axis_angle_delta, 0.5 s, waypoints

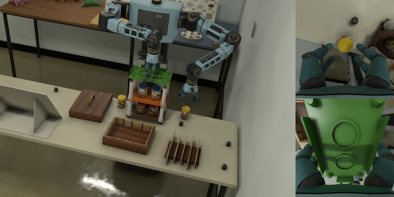R 428 74 298, 0 0 -100, -100 0 0, 112, tips 19 -77 124, 19 79 123, -19 79 123, -19 -78 123. L 377 307 123, -1 0 -100, 28 -96 0, 53, tips 18 35 131, 19 -35 131, -19 -35 131, -19 35 131. Base. Camera 2050 323 1247, -82 -13 -56, -21 97 9

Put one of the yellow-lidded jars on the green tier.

right position: 0.0 0.0 0.1; rotation: 0.97 0.21 -0.11 0.1; thumb: 0.0 2.9 0.9; index: 0.0 -3.7 1.1; middle: 0.1 -4.3 1.1; ring: 0.0 2.9 0.9
left position: -0.1 -0.3 -0.4; rotation: 0.14 -0.81 0.57 0.3; gripper: 5.3; thumb: 0.0 0.0 0.0; index: 0.0 0.0 0.0; middle: 0.0 0.0 0.0; ring: 0.0 0.0 0.0
base: 0.0 0.0 0.0
